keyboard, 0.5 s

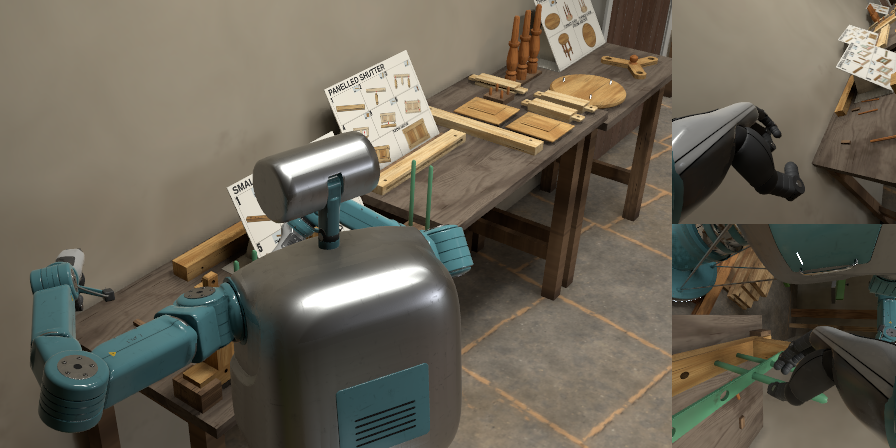R -161 1165 1679, -60 76 25, -26 11 -96, 21, tips 15 27 124, 23 62 125, 7 65 126. L -494 1035 1454, -8 91 42, 17 42 -89, 28, tips 16 -17 107, 16 -77 107, 6 -44 74. Base. Camera 1387, 0 52 85, 100 0 0

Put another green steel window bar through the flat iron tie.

R> d16 r22 s7 z3 thumb 0 1 0 index 0 1 0 middle -1 0 0
